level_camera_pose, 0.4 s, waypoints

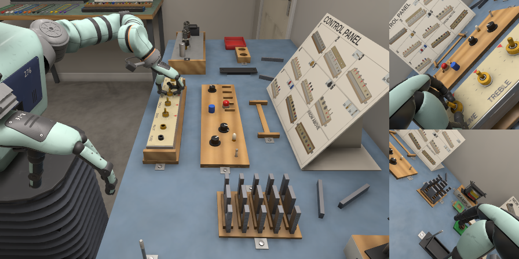R -163 261 245, -1 100 0, 100 1 -1, 81, tips 13 -10 103, 18 89 104, 3 90 105. L -83 419 765, 0 100 0, -100 0 3, 8, tips 14 -24 91, 15 -54 91, 6 -36 62. Base. Camera 457, -1 59 81, 100 1 0
R459565311499600500600501499081t500500500i500500500m500500500 L479605441500600500400500503008t500500500i500500500m500500500 B500500500

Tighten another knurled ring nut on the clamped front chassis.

L479605441500600500400500508004t500496498i501507497m500500499
